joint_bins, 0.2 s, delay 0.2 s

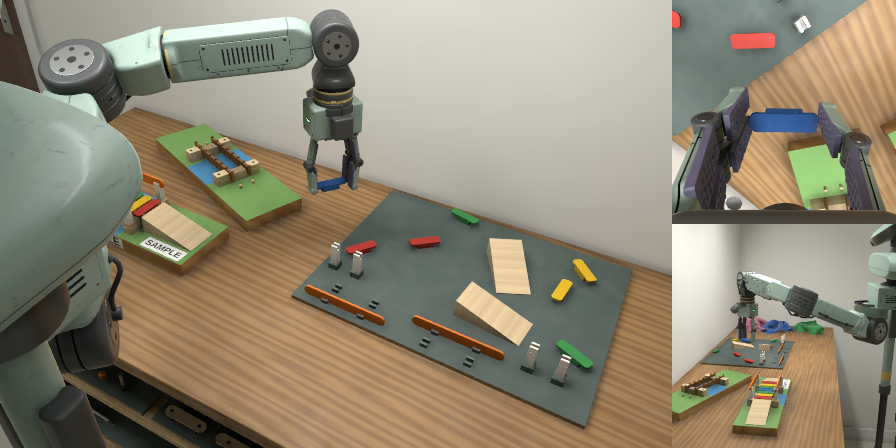R joints -40 111 83 95 68 95 -106, 724 -97 147, 0 -1 -100, -75 66 0, 57. Torso joints 618. Base. Camera -66 -453 693, 74 32 -60, 41 -91 2

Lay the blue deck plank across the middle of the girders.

117 125 131 117 131 128 142 101 128 128 128 128
